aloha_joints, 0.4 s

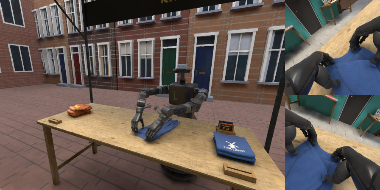R joints 100 14 -99 49 86 -48 43, 733 -62 31, -6 26 -96, 100 2 -6, 63, tips 15 8 125, 21 86 125, 4 86 125, -13 87 122, -28 88 110. L joints 92 8 -74 33 80 -55 15, 751 62 31, -9 -24 -97, -98 20 4, 60, tips 15 -9 124, 21 -84 126, 4 -85 125, -13 -84 122, -28 -86 109. Torso joints 183. Base. Camera 1482 567 545, -76 -61 -22, -63 78 0
[1.610, 0.136, -1.298, 0.570, 1.391, -0.960, 0.268, 0.63, 0.015, -0.009, 0.124, 0.021, -0.084, 0.126, 0.004, -0.085, 0.125, -0.013, -0.084, 0.122, -0.028, -0.086, 0.109, 1.748, 0.247, -1.731, 0.859, 1.502, -0.846, 0.757, 0.66, 0.015, 0.008, 0.125, 0.021, 0.086, 0.125, 0.004, 0.086, 0.125, -0.013, 0.087, 0.122, -0.028, 0.088, 0.110, 0.183, 0.000, 0.000, 0.000]

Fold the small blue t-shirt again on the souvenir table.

[1.609, 0.143, -1.300, 0.588, 1.387, -0.961, 0.279, 0.62, 0.015, -0.010, 0.124, 0.021, -0.085, 0.126, 0.004, -0.085, 0.125, -0.013, -0.084, 0.122, -0.028, -0.086, 0.109, 1.750, 0.248, -1.732, 0.865, 1.500, -0.847, 0.763, 0.66, 0.015, 0.008, 0.125, 0.021, 0.086, 0.125, 0.004, 0.086, 0.125, -0.012, 0.087, 0.122, -0.028, 0.089, 0.109, 0.183, 0.000, 0.000, 0.000]
